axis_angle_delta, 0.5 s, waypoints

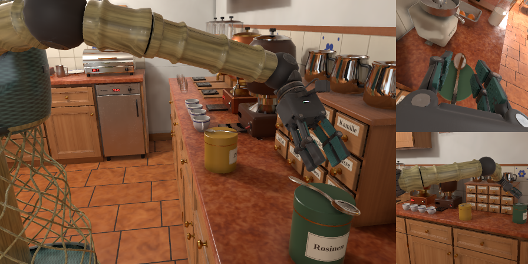R 937 -695 238, 16 -76 -63, -98 -20 -1, 48. Camera 610 -1202 495, 13 93 -35, 99 -14 -1

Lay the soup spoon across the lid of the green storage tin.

position: -0.4 4.6 3.6; rotation: 0.01 -0.02 -1.00 5.7; gripper: 6.2
